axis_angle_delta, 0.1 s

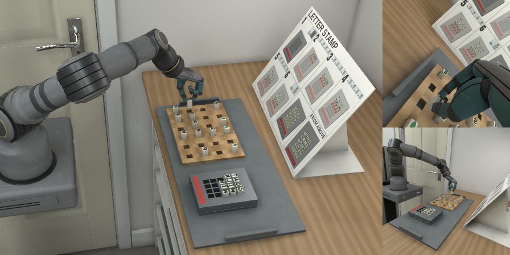R 510 134 68, 0 0 -100, 100 0 0, 4, tips 12 26 104, 14 47 105, 5 37 58. Base. Camera 232 -1017 913, 19 76 -63, 98 -22 3

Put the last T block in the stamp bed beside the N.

position: 0.1 -4.0 1.5; rotation: -0.11 0.10 -0.99 0.3; gripper: 0.0; thumb: 0.2 1.1 -0.3; index: 0.2 -1.0 -0.4; middle: 0.0 0.0 -0.2
base: 0.0 0.0 0.0
